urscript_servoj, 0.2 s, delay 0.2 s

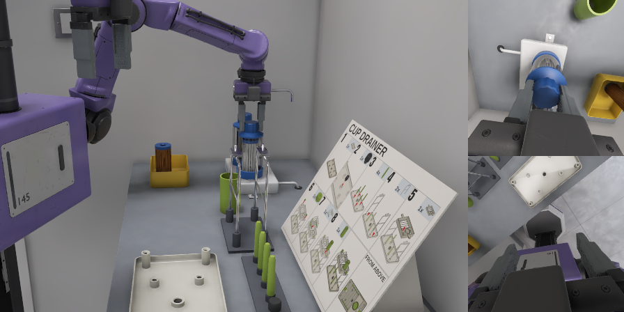R joints 157 22 73 79 29 -147 119, 351 -78 1174, 0 0 -100, 0 -100 0, 94. L joints 163 3 -36 96 32 -81 -81, 432 476 943, 0 0 -100, -91 -42 0, 40. Torso joints 562. Base. Camera 813 -777 1296, -31 90 -32, 94 33 2
servoj([2.7466, 0.3860, 1.2758, 1.3779, 0.5065, -2.5687, 2.0784]) # right
rq_move(0) # right
servoj([2.8423, 0.0452, -0.6365, 1.6781, 0.5595, -1.4177, -1.4158]) # left
rq_move(147) # left
set_torso([0.562])
set_base([0.000, 0.000, 0.0000])

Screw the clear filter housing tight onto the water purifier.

servoj([2.7478, 0.3843, 1.2751, 1.3760, 0.5087, -2.5702, 2.0791]) # right
servoj([2.8824, 0.1045, -0.5808, 1.6772, 0.4557, -1.4088, -2.4358]) # left
rq_move(173) # left
set_base([0.000, 0.000, 0.0002])
